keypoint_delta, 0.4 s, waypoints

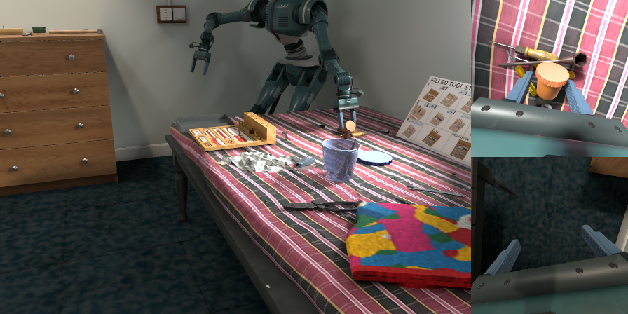R -224 397 2584, -25 94 -22, -67 0 75, 110. L 511 529 1869, 13 96 -26, -89 0 -45, 60. Base. Camera 575, 0 34 94, 100 0 0

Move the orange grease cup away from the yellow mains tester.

R500500500 L500511500500500500500500500 B500500500
